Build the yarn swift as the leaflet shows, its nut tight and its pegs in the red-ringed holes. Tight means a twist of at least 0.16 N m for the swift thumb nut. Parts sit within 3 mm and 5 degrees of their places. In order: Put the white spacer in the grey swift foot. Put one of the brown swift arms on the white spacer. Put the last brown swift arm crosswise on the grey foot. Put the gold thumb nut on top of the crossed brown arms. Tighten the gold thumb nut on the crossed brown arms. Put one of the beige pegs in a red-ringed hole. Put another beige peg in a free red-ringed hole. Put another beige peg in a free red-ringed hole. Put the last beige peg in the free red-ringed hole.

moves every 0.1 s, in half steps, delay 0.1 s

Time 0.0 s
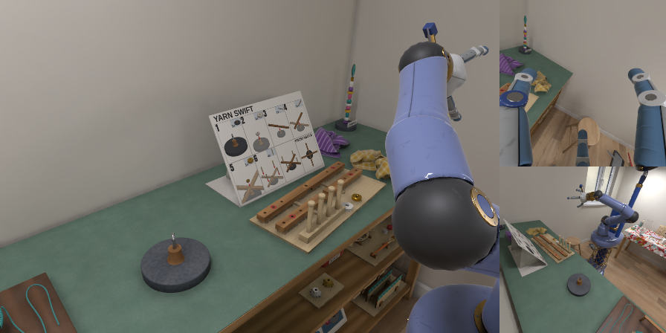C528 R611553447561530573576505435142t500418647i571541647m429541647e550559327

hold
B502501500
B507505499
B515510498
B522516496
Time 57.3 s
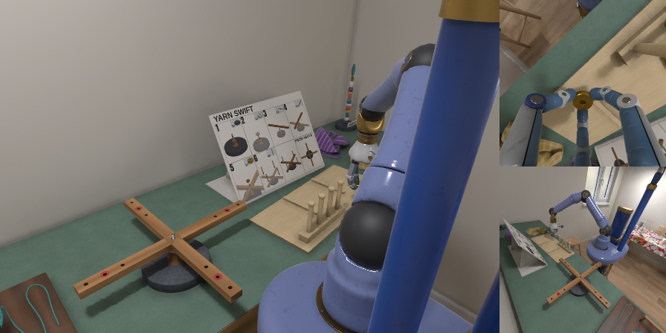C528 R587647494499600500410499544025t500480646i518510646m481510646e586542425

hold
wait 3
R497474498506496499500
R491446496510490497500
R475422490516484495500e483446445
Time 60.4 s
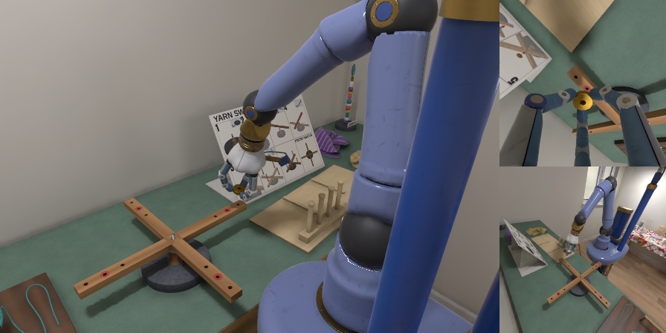C528 R491624445481596523458513410025t500480646i518510646m481510646e553515392

R417498447487466488500
R416498446485468484500
R416498446484472481500
R414498445484474481500
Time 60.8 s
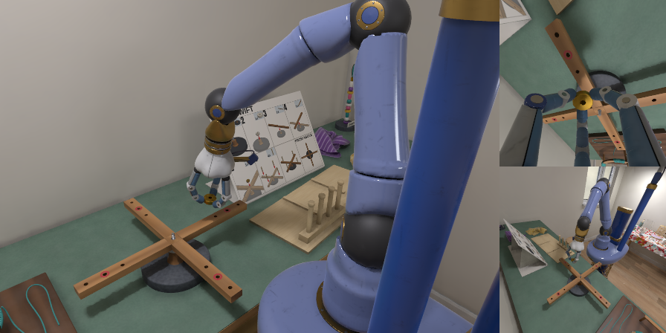C528 R473623434487599510482507402025t500480646i518510646m481510646e546521408

R417500445486478482500
R432506453491484486500
R453512469495490494500i475487485m526487485
R477508484
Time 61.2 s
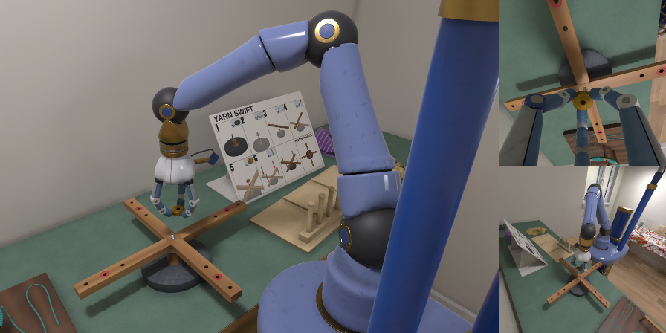C528 R457624423499600500497500400025t500480646i518510646m481510646e531529417

R494502495
hold
hold
R500500500500500500500
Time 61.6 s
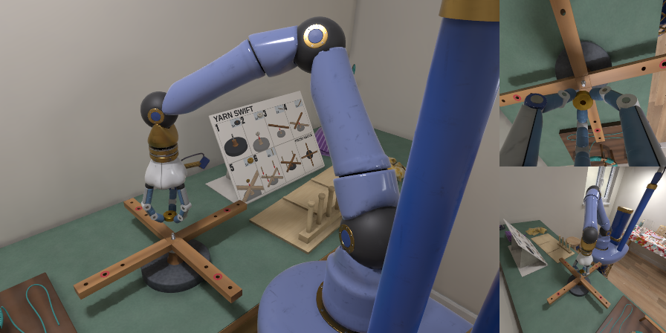C528 R456625422499600499498499400025t500480646i518510646m481510646e531530417

R500502500
R500516500e497510510
R503532500
R503538500
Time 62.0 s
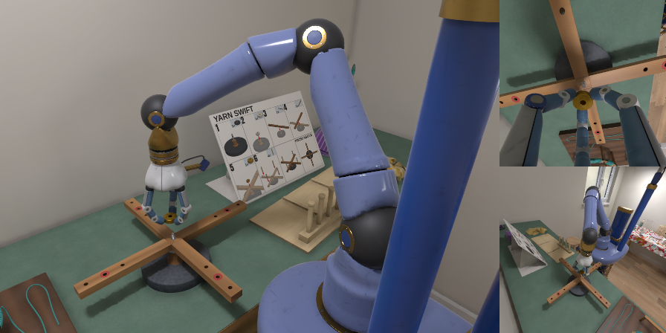C528 R456628422499600499498499400025t500480646i518510646m481510646e530531419

R501534498
R500526497
R500518500
R500514500
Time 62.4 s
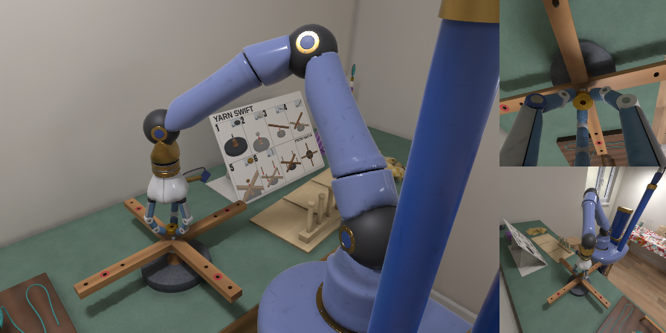C528 R456635422499600499498499400025t500480646i518510646m481510646e528533420

R500514500
R500514500
R500512500
R500506500
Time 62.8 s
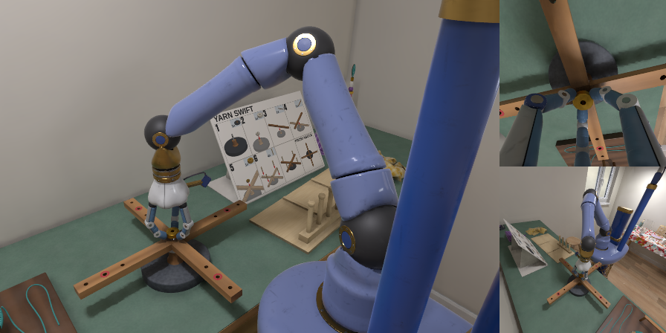C528 R456637422499600499498499400025t500480645i518510646m481510646e527534421

hold
hold
R500504500500546500500
R500504500500592500500
R500504500498610499500
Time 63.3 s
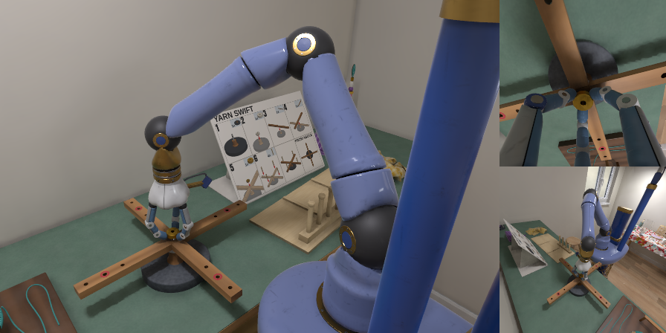C528 R456637422499600500476499403025t500480645i518510646m481511646e526532418

R500504500498612499500
R500504500498612499500
R498504499500612500500
R498504499498614499500i474489485m526487485e486490475
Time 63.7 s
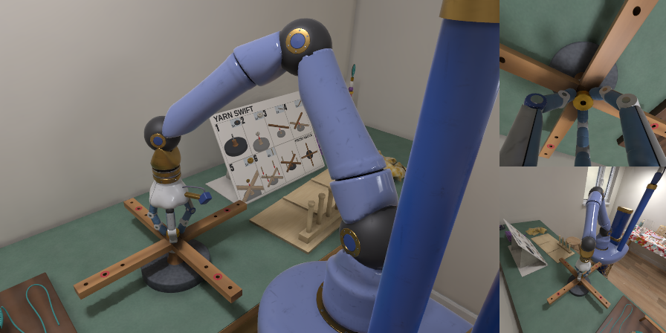C528 R456637421500600500413499450025t500480645i518510646m482510646e522529411

R498504499498614499500
R500504500498612499500
R498504499500614500500
R498504499498614499500
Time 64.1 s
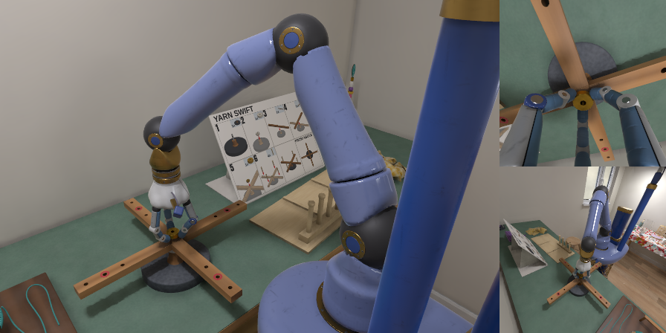C528 R456637421500600499405500531025t500480645i518510646m482511646e520527405

R498502499498612499500
R498502499498612499500
R498504499500612500500
R500504500500612500500
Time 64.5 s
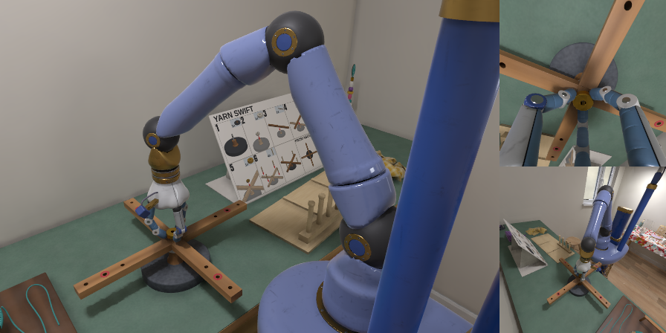C528 R456637421500600499458501591025t500480645i518510646m481511646e517526400

R500502500498614499500e489498485
R500502500498614499500
R500502500498612499500
R500502500498612499500
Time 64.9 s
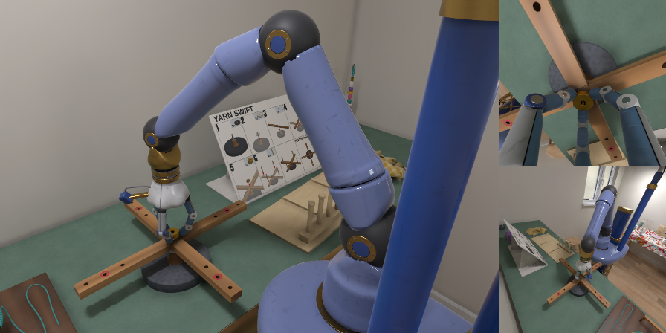C528 R456637421500600499538501592025t500480645i518510646m482511646e515525396

R500502500498612499500
R500502500500614500500
R500502500500606500500
R500502500500568500500
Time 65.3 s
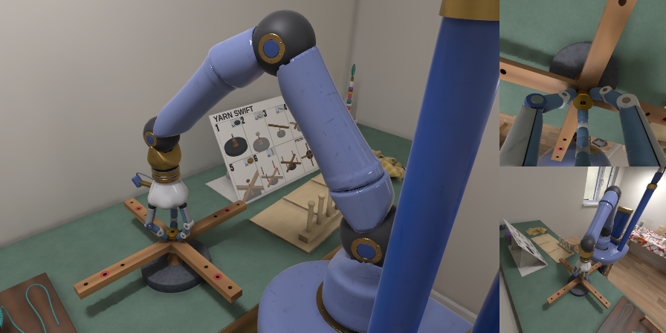C528 R456637422499600499593501536025t500480645i518510646m482511646e512525391

hold
hold
hold
Rt500509496i486494493m514492493
R500502500498498499500t500499500i499500500m501500500
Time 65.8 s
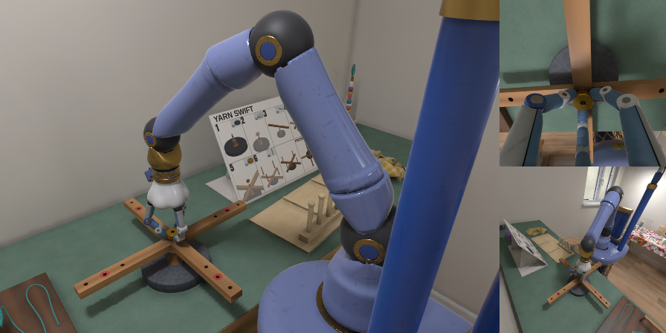C528 R456637422499600499599501516025t500480645i518510646m482511646e512525390

R500502500500494500500i501500500m499500500
R500502500500486500500t500499500i501501500m499501500
R501502498500468500500t500498500i501501500m499501500
R501500498500446500500t500497500i502501500m499501500
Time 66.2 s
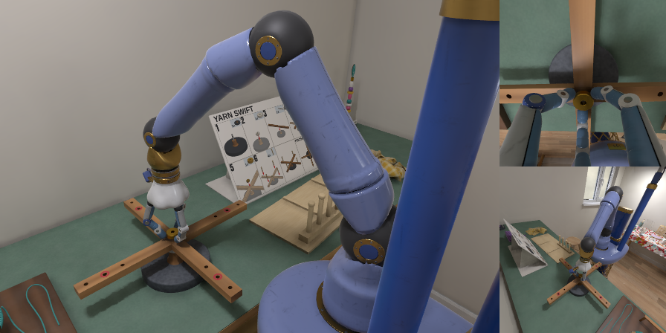C528 R456638421500600499596500528030t500478646i520512646m479512646e512525391

R500498500499422502500t500493500i505503500m495503500
R500498500499402502500m496502500
R500498500500392500500i504502500e514502525
R500496500502390501500
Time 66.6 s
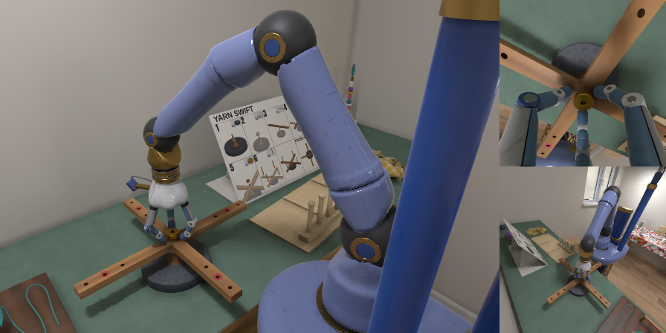C528 R456637421500600498557501582041t500471646i525515646m475514646e514525395

R500498500502390501500t500499500i501500500
R501500498500390500500t500500501
R503500500500390500500t500500501
R502498501500390500500
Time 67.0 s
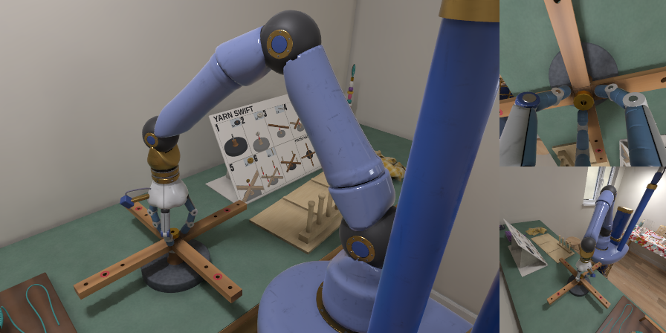C528 R456637421501600499480501598042t500471647i526515646m475514646e517526399

R500498500500390500500
R499500502500392500500
R502500501500392503500e516506529
R502500501500390503500
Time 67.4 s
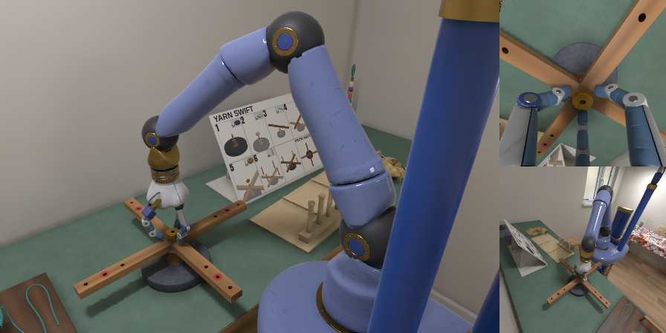C528 R456637421500600499415500552042t500471647i526515646m475514646e519526404

R502500501500390500500
R500500500501390498500
R500500500500392500500
R500500500502392501500
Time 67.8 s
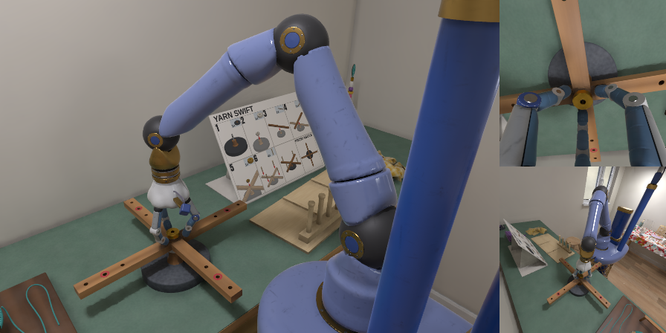C528 R456637421500600499403500474042t500471647i526515646m475514646e522528410

R500500503502390501500
R502500501500390500500e517516537
R500500500500390500500
R500502500502390501500
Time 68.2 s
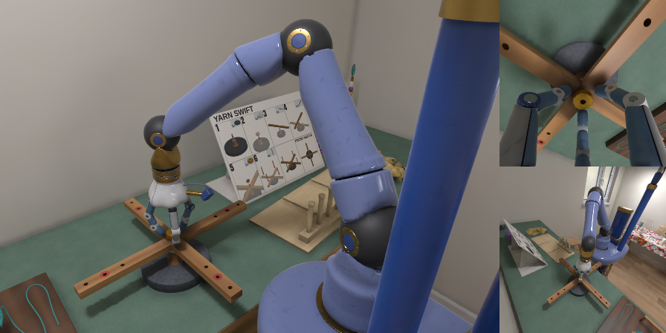C528 R456637422500600499453499412042t500471647i526515646m475514646e525531417

R500502500502392501500
R500502500500392500500
R500502500500390500500
R499502502500398500500e513530539
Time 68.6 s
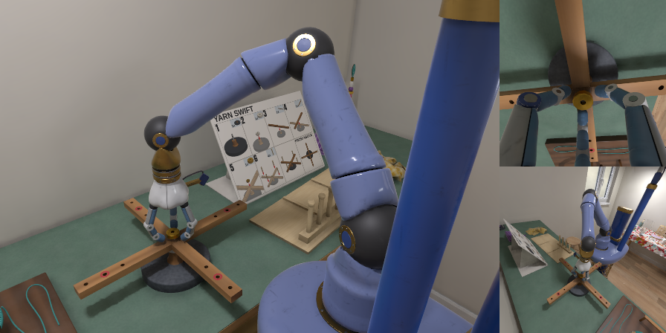C528 R456637422499600499532499405042t500471647i526515646m475514646e528536424

R500500500502436501500
R500500500
R500500497500496500500
R500500500
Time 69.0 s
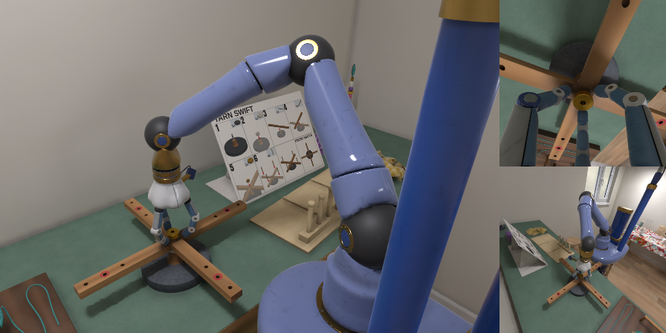C528 R456638421499600499558500418042t500471647i526515646m475514646e529538427

hold
hold
hold
Rt500506500i495498500m504498500
R500498500t500512500i490495500m509495500
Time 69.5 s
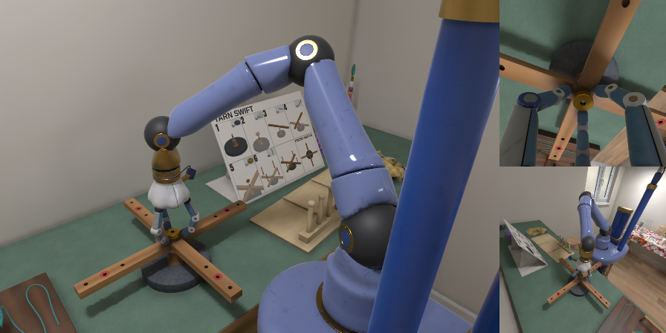C528 R456638422499600499557500418041t500472647i525514646m476514646e529539427

Rt500508500i492496500m507496500
Rt500506497i492495497m507496497
Rt500512493i484491491m516491491
Rt500520489i476486484m525486484
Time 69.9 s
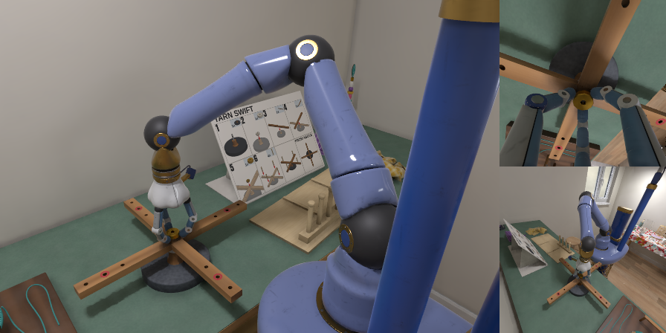C528 R456638422499600499557500418027t500479646i519511646m481511646e529539427

R500498500500524500500t500520490i476486484m525486484
R500498500500566500500i476486485m525486485
R501498498500596500500
R501496498500606500500t500516492i478489487m522487487
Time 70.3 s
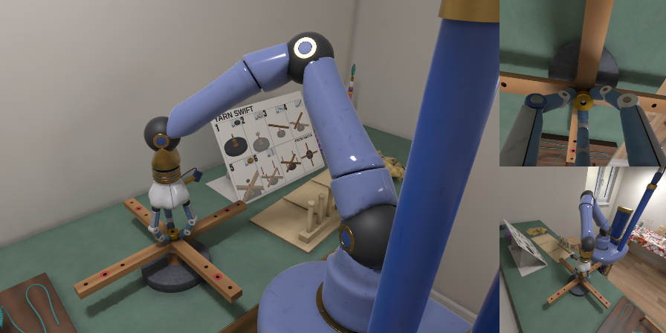C528 R456638422499600500520500402025t500480645i519510646m482511645e527535423

R500498500498608499500t500519490i475488485m524486485
R500498500498608499500
R501498498500606500500
R501496498500606500500t500518491m524485485
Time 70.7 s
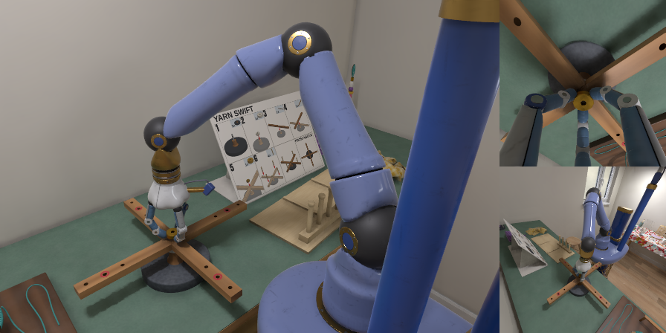C528 R456638422500600500444500417025t500480645i519510646m482511645e524531415

R501498498498608499500e489488475
R498498499498608499500
R498498499500608500500
R500498497500606500500
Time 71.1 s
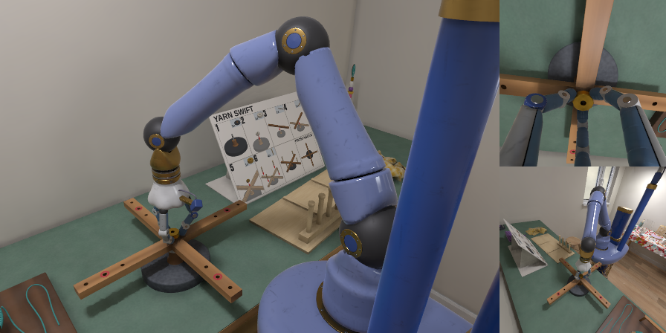C528 R456638421500600500402500482025t500480645i518510645m482510645e521528409

R498498499500608500500
R498498499498608499500
R498498499498606499500
R498498499500606500500
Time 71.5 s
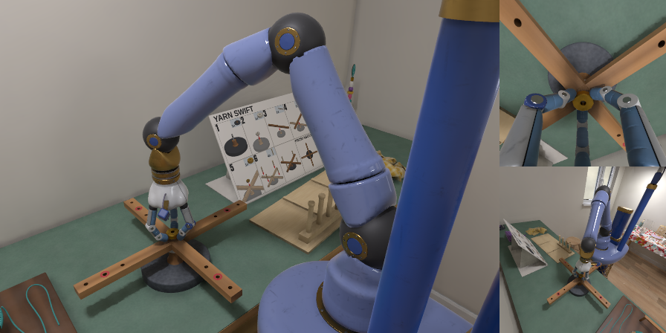C528 R456638421501600499419501558025t500480645i518510645m481510645e518527403

R498498499500606500500
R498498499500608500500
R498498499500608500500e495496484
R498498499500608500500
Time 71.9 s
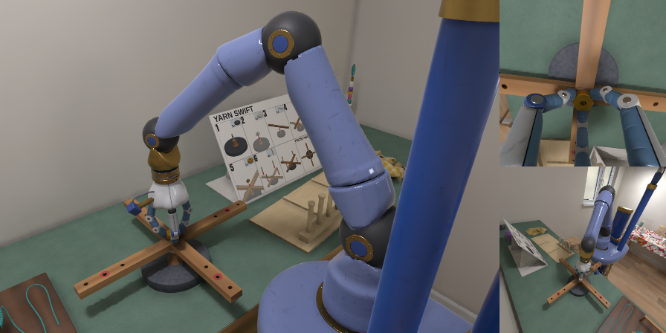C528 R456638421501600499484501599025t500480645i518510645m481510645e516526399

R500498500500608500500
R500498500500608500500
R500498500500606500500
R500498500498606499500
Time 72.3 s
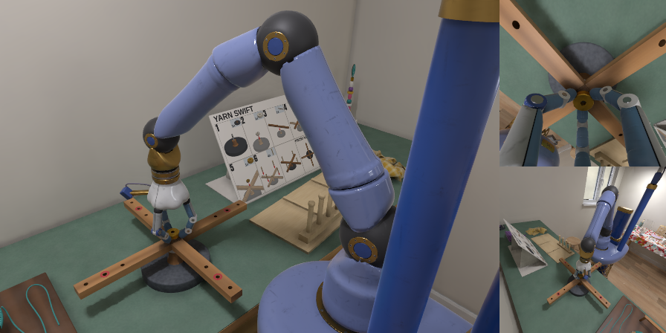C528 R456638421500600499560501580025t500480645i518510645m481510645e514525395

R500498500498606499500
R500498500500608500500
R500498500500584500500
R500498500500542500500
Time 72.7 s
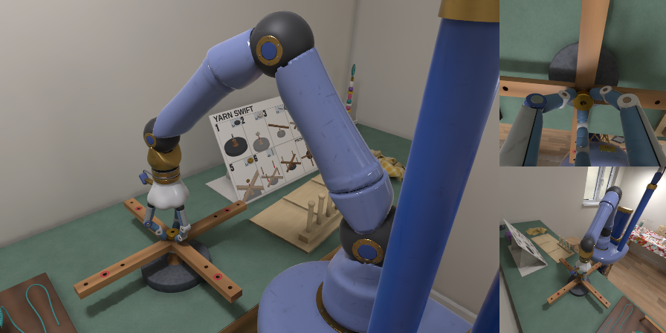C528 R456638422499600498598501520025t500480645i518510645m481510645e512525391

hold
hold
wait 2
R500496500
hold
